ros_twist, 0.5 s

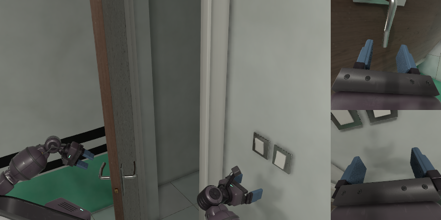R 708 -491 1186, 82 -55 -14, -56 -83 -1, 94. L 769 251 1063, 37 -75 -56, -24 50 -83, 50. Camera -432 -720 2084, 80 38 -46, 42 -91 -3

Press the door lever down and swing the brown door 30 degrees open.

right_twist: {linear: {x: 0.000, y: 0.001, z: 0.000}, angular: {x: 0.00, y: 0.00, z: 0.00}}
right_gripper: {position: 0.094}
left_twist: {linear: {x: -0.011, y: 0.020, z: 0.016}, angular: {x: -0.01, y: 0.01, z: 0.00}}
left_gripper: {position: 0.094}
